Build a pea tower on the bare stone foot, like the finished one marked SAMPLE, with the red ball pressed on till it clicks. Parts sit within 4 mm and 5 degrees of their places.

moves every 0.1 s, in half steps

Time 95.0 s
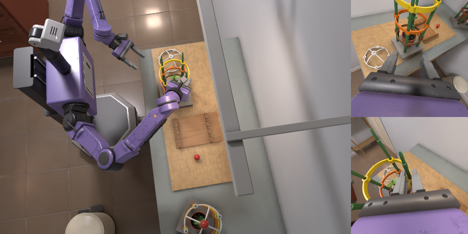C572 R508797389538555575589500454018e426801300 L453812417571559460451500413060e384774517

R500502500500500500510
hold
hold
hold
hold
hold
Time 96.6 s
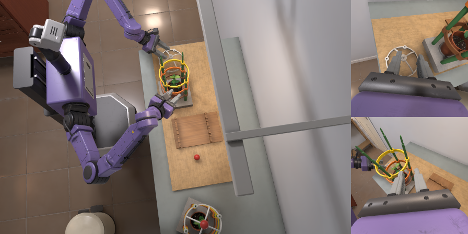C572 R492788366550555567580501440028e411804287 L485839445573565479472500404042e394784521

R373502471496532502500 L529534523500496502500
R367508496496530502500 L514516512
R363514517496530502500
R364516527497530504500
R369516532497528504500
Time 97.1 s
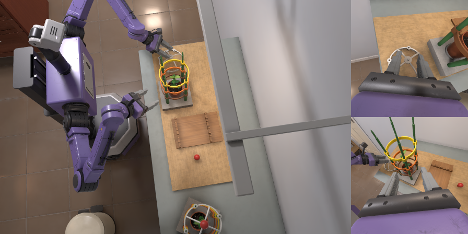C572 R467789365562556554566500424061e398810280 L487842447572566480473500404042e396786521

R381516531497526504500
R404512524497522504500
R432510517497516504500
R459506509
R481504506498504502500
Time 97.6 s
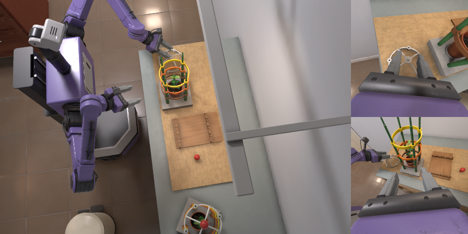C572 R451791369567558545556500417061e396809280 L487842447572566480473500404042e396786521

R492502503
hold
hold
L508516497500500498500
L514530496
L518542496
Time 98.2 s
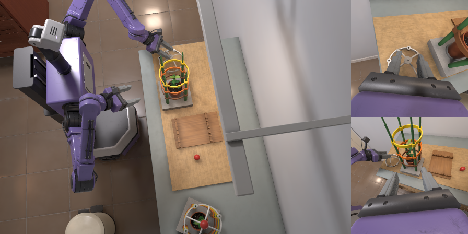C572 R450791369567559545555500417061e396809280 L488844446573565480473500404042e397786521

L516542496
L512534497
L506522499
L502512500
hold
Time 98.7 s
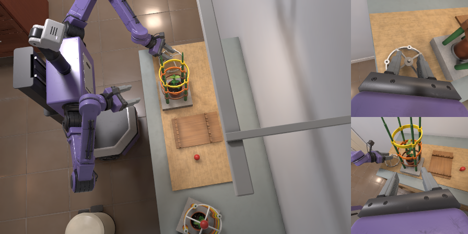C572 R450791370567559545555500417061e396809280 L490850446573565480473500404042e401788520

hold
hold
L500500500500500500460
L500500500500500500460
L500500500500500500475
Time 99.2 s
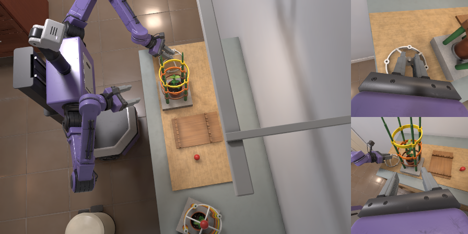C572 R450791370567559545555500417061e396809280 L490850446573565480473500404022e401789520

hold
L500494500
L500470500
L500442500
L500432500
L498438500
